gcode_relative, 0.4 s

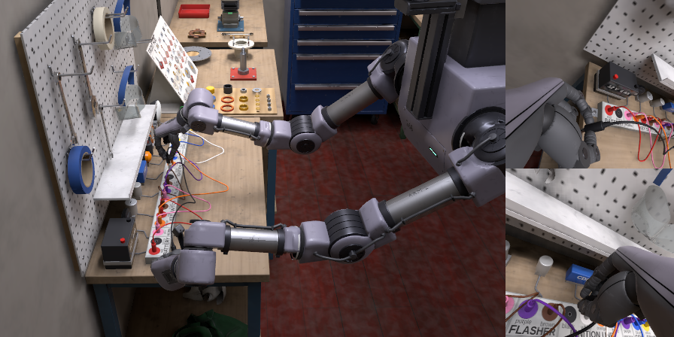R 666 -455 115, 6 2 -100, 86 -51 4, 3, tips 15 37 124, 21 55 125, 5 55 125, -12 43 55, -28 40 51. L 674 1 120, -30 -86 -42, -86 5 51, 1, tips 15 -34 108, 22 -55 109, 5 -45 63, -12 -43 56, -28 -40 51. Base. Camera 676 949 1000, -16 -81 -56, -98 19 0

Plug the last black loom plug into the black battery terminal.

T1 G91 G1 X2.3 Y-7.1 Z-34.1 A-0.2 B0.1 C-1.0 S0.0
T2 G91 G1 X0.0 Y0.0 Z0.0 A0.0 B0.0 C0.0 S0.3
